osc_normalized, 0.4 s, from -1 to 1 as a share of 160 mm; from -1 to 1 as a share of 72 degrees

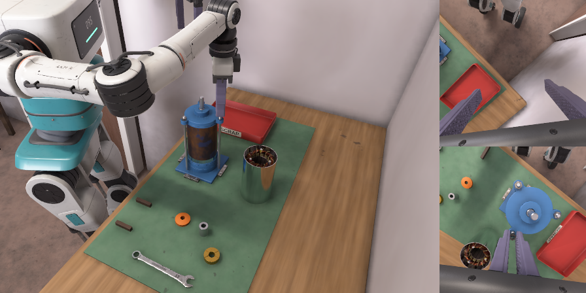R 502 -129 241, 0 0 -100, -3 100 0, 12. L 392 274 302, 0 0 -100, -50 87 0, 128. Base. Camera 484 -860 737, 2 76 -65, 100 -1 2

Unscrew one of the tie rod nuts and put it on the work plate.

[-0.028, -0.076, 0.109, 0.000, -0.001, -0.126, 1.00, 0.000, 0.000, 0.000, 0.000, 0.000, 0.000, -1.00, 0.000, 0.000, 0.000]
